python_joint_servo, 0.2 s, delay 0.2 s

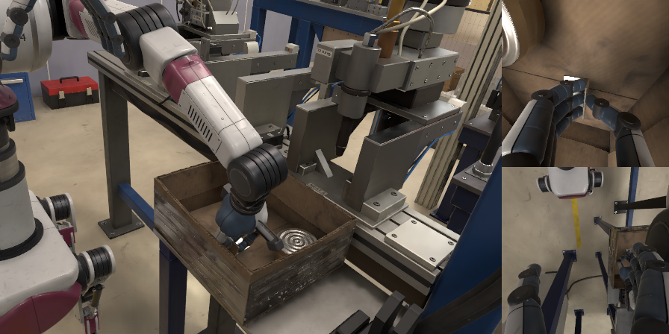R joints 157 -7 57 77 -23 -81 -32, 452 90 1188, 0 0 -100, 0 100 0, 126, tips 0 -75 145, 23 74 147, 0 74 147, -23 74 147. L joints 107 -3 -15 42 4 -79 88, 632 307 838, -36 17 -92, 0 -98 -19, 0, tips 0 9 144, 23 -7 146, 0 -8 146, -23 -8 147. Torso joints 183. Camera 1066 -104 1349, -61 62 -49, 66 74 12
right.servo_j([2.737, -0.122, 1.001, 1.336, -0.396, -1.410, -0.550])
right.gripper.move(0.126)
right.move_thumb(0.000, -0.075, 0.145)
right.move_index(0.023, 0.074, 0.147)
right.move_middle(0.000, 0.074, 0.147)
right.move_ring(-0.023, 0.074, 0.147)
left.servo_j([1.872, -0.049, -0.254, 0.727, 0.070, -1.376, 1.543])
left.gripper.move(0.000)
left.move_thumb(0.000, 0.009, 0.144)
left.move_index(0.023, -0.007, 0.146)
left.move_middle(0.000, -0.008, 0.146)
left.move_ring(-0.023, -0.008, 0.147)
torso.move(0.183)

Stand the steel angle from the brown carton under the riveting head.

left.servo_j([1.831, -0.060, -0.282, 0.620, 0.048, -1.502, 1.579])
left.move_thumb(0.000, -0.001, 0.140)
left.move_index(0.023, -0.003, 0.144)
left.move_middle(0.000, -0.003, 0.144)
left.move_ring(-0.023, -0.002, 0.144)
